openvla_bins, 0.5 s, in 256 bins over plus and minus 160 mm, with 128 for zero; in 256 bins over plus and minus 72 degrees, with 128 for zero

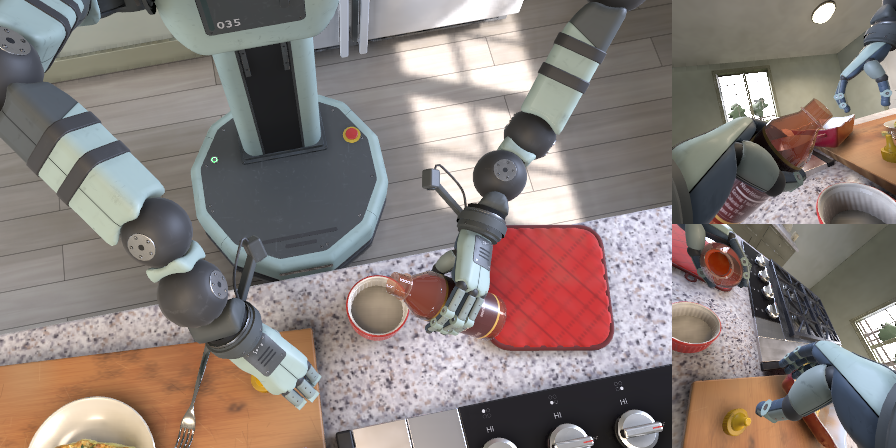R -59 174 848, 1 32 95, 78 59 -21, 52, tips 12 7 105, 17 71 105, 3 72 105, -11 72 103. L 120 111 907, -61 69 38, -19 -59 78, 40, tips 12 -17 103, 17 -74 105, 3 -65 105, -10 -68 102. Camera 1923, -2 -33 -95

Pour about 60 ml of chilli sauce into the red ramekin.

128 128 128 128 128 128 168 128 128 128 128 128 128 128 128 128 128 128 128 133 136 145 123 153 118 80 129 126 126 128 131 127 128 129 128 128 129 128
